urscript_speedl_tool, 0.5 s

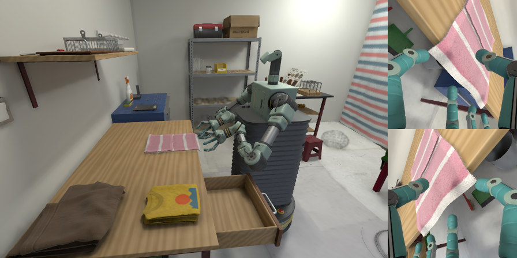R 40 575 1274, -88 43 -19, 42 90 9, 77, tips 0 -47 146, 40 23 147, -40 23 147. L 58 573 1099, -90 44 1, -44 -90 0, 77, tips 0 47 147, 40 -23 146, -40 -23 147. Base. Camera 1379, 0 39 92, 100 1 0

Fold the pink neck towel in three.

speedl(in_tool([0.006, 0.038, 0.056, 0.23, 0.01, 0.00]), a=5) # right
rq_move(116) # right
set_thumb([0.000, 0.000, 0.000]) # right
set_index([0.000, 0.000, 0.000]) # right
set_middle([0.000, 0.000, 0.000]) # right
speedl(in_tool([0.004, -0.038, 0.057, -0.22, 0.02, 0.00]), a=5) # left
rq_move(116) # left
set_thumb([0.000, 0.000, 0.000]) # left
set_index([0.000, 0.000, 0.000]) # left
set_middle([0.000, 0.000, 0.000]) # left
set_base([0.000, 0.000, 0.000])
